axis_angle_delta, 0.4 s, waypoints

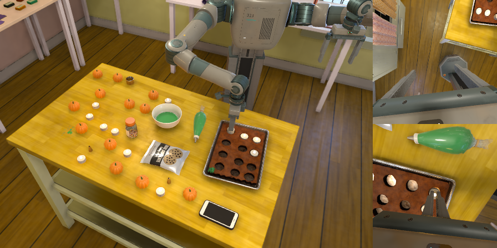R 638 -133 44, 0 0 -100, -99 13 0, 8. L 429 326 323, 0 0 -100, 0 -100 0, 128. Base. Camera 1670 -301 1075, -71 -4 -71, -7 100 2

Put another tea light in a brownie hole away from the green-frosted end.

right position: 0.0 0.0 -0.9; rotation: 0.96 0.27 0.00 0.4; gripper: 2.2
left position: 0.0 0.0 0.0
base: 0.0 0.0 0.0
